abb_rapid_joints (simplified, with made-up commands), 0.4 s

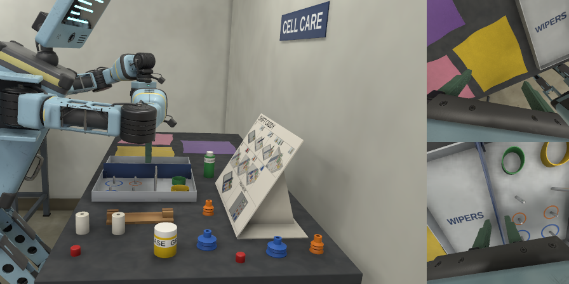R joints 112 28 -84 110 87 -95 92, 442 -82 85, 0 -1 -100, -18 -98 1, 30. L joints 119 52 -71 108 -81 109 -173, 469 268 207, 0 -1 -100, -77 -64 1, 110. Torso joints 408. Base. Camera 251 -1420 462, 30 93 -22, 95 -30 5
T_ROB_R: MoveAbsJ [111.7,27.6,-83.9,110.3,87.1,-95.4,92.4], v10, fine, tool0;
T_ROB_R: g_MoveTo 30.2;
T_ROB_L: MoveAbsJ [118.6,52.0,-70.5,107.9,-81.5,109.4,-172.7], v10, fine, tool0;
T_ROB_L: g_MoveTo 110.0;
Set_torso [407.9];
Set_base [0.0,0.0,0.0];

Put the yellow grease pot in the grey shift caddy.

T_ROB_R: MoveAbsJ [115.8,35.6,-80.4,114.5,92.9,-98.8,89.2], v200, fine, tool0;
T_ROB_R: g_MoveTo 40.2;
T_ROB_L: MoveAbsJ [118.7,51.9,-70.5,107.9,-81.4,109.5,-172.6], v10, fine, tool0;
